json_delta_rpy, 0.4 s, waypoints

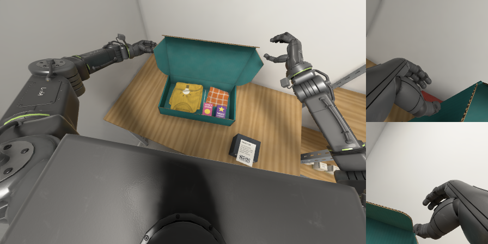R 604 -234 1184, 67 61 -41, 56 -5 83, 37, tips 13 15 105, 18 64 105, 3 64 105, -11 64 102, -23 66 92. L 684 260 1065, 11 -97 -20, -98 -15 16, 34, tips 13 -16 104, 18 -63 105, 3 -62 105, -10 -63 102, -23 -65 92. Base. Camera 113 11 1491, 40 7 -91, 18 -98 0

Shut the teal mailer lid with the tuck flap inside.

{"right": {"position": {"x": 25.3, "y": -42.7, "z": -27.6}, "rotation": {"roll": 8.1, "pitch": 14.9, "yaw": 7.4}, "grip": 0.46, "thumb": {"thumb_x": 0.2, "thumb_y": 0.4, "thumb_z": 0.0}, "index": {"index_x": 0.0, "index_y": -0.3, "index_z": 0.1}, "middle": {"middle_x": -0.1, "middle_y": -1.5, "middle_z": 0.0}, "ring": {"ring_x": 0.1, "ring_y": -0.3, "ring_z": -0.1}, "little": {"little_x": -0.1, "little_y": -0.4, "little_z": -0.1}}, "left": {"position": {"x": 0.2, "y": 0.2, "z": -0.2}, "rotation": {"roll": 0.0, "pitch": 0.0, "yaw": 0.2}, "thumb": {"thumb_x": 0.2, "thumb_y": -0.3, "thumb_z": -0.1}, "index": {"index_x": 0.0, "index_y": 0.8, "index_z": 0.0}, "little": {"little_x": -0.1, "little_y": 0.2, "little_z": 0.0}}, "base": {"forward": -0.2, "left": 0.0, "turn_left": 0.0}}
